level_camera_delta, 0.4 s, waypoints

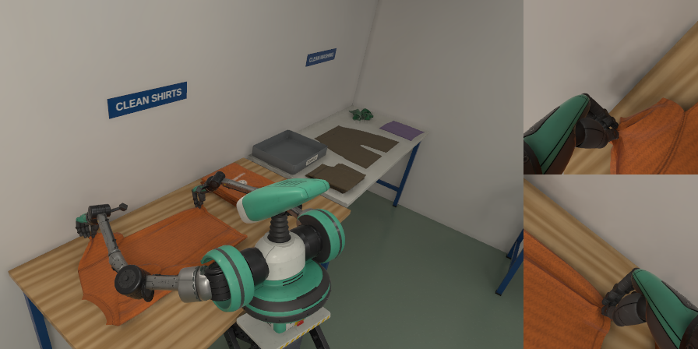R -190 1123 1526, -1 100 -1, -77 0 63, 0, tips 15 37 125, 22 51 126, 6 49 126, -12 47 122, -28 49 109. L -576 1075 1193, -10 99 -1, 67 6 -74, 0, tips 15 -41 125, 21 -54 127, 3 -49 126, -13 -47 122, -28 -49 109. Base. Camera 1964, 6 51 86, 99 -11 0

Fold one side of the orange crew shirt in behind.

R507489495502500504501t504534483i497479490m499491495r500500500l500500500 L527467480505497505501t504466483i498521491m502511494r500500500l500499500 B500500500
